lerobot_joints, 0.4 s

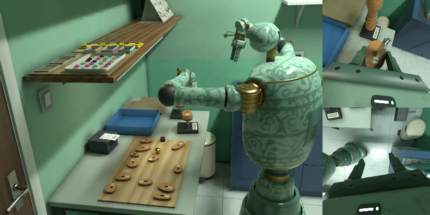R joints 117 70 -85 84 -121 130 -72, 481 -434 322, 11 23 -97, 70 -71 -9, 70. L joints 102 38 -95 113 -123 53 16, 525 22 210, 42 -57 -71, -80 -59 0, 55. Torso joints 318. Base. Camera -478 1397 843, 61 -70 -38, -77 -64 -5
{"right_j1.pos": 117.3, "right_j2.pos": 69.7, "right_j3.pos": -84.9, "right_j4.pos": 84.0, "right_j5.pos": -121.3, "right_j6.pos": 130.3, "right_j7.pos": -71.8, "right_grip.pos": 63, "left_j1.pos": 102.0, "left_j2.pos": 37.7, "left_j3.pos": -94.7, "left_j4.pos": 112.6, "left_j5.pos": -122.6, "left_j6.pos": 53.4, "left_j7.pos": 15.9, "left_grip.pos": 50, "t1.pos": 317.7, "forward.pos": 0.0, "left.pos": 0.0, "turn_left.pos": 0.0}

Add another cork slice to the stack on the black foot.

{"right_j1.pos": 117.4, "right_j2.pos": 69.7, "right_j3.pos": -84.9, "right_j4.pos": 84.0, "right_j5.pos": -121.3, "right_j6.pos": 130.3, "right_j7.pos": -71.9, "right_grip.pos": 63, "left_j1.pos": 92.6, "left_j2.pos": 36.9, "left_j3.pos": -98.4, "left_j4.pos": 110.7, "left_j5.pos": -133.6, "left_j6.pos": 46.9, "left_j7.pos": 21.4, "left_grip.pos": 46, "t1.pos": 317.7, "forward.pos": -0.1, "left.pos": -0.1, "turn_left.pos": 0.0}
